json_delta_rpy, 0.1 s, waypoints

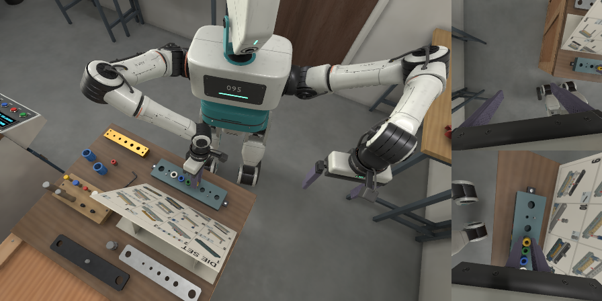R 384 -90 57, 27 -8 -96, 92 -27 28, 21. L 407 330 298, 0 0 -100, 0 -100 0, 128. Base. Camera 678 58 910, -47 -6 -88, -19 98 4

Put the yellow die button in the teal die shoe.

{"right": {"position": {"x": -1.6, "y": 0.1, "z": -1.7}, "rotation": {"roll": 0.1, "pitch": 0.1, "yaw": 0.1}, "grip": 0.00}, "left": {"position": {"x": 0.4, "y": 0.5, "z": -0.7}}, "base": {"forward": -0.1, "left": 0.0, "turn_left": 0.0}}
